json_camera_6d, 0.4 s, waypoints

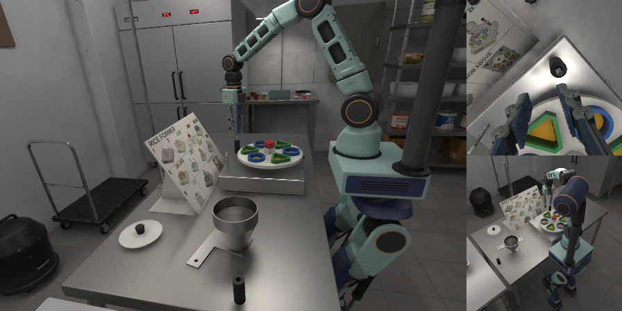R 12 -113 1087, 5 92 38, 65 -32 69, 37. Base. Camera 502, -6 -92 -38
{"arm": {"position": [0.012, -0.113, 1.087], "rotation": [-0.762, -0.209, 0.612, 0.645, -0.318, 0.695], "gripper": 0.037}, "base": [0.000, 0.000, 0.000]}

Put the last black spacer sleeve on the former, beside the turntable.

{"arm": {"position": [0.010, -0.078, 0.998], "rotation": [-0.813, -0.185, 0.553, 0.581, -0.335, 0.742], "gripper": 0.037}, "base": [0.000, 0.000, 0.000]}
